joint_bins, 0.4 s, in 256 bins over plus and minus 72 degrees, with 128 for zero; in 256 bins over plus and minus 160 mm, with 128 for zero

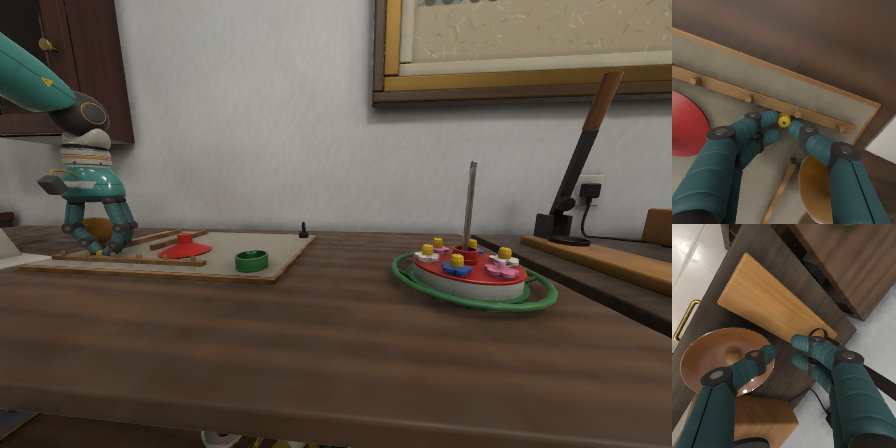R joints 131 66 -101 63 -56 68 134, 694 -243 160, 25 31 -92, 37 85 39, 15, tips 0 -17 145, 12 16 147, -12 16 147. L joints 81 131 -88 99 -62 60 112, 295 637 29, 0 0 -100, -65 76 0, 9, tips 0 13 146, 12 -13 147, -12 -12 147. Torso joints 366. Base. Head 31 10. Camera 172 48 145, 84 51 -17, 52 -85 0

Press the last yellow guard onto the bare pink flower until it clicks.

128 128 128 128 128 128 128 31 128 128 128 128 128 128 128 128 128 128 130 131 129 128 131 127 0 128 123 126 128 132 126 128 132 126 128 128 128 128 128 128
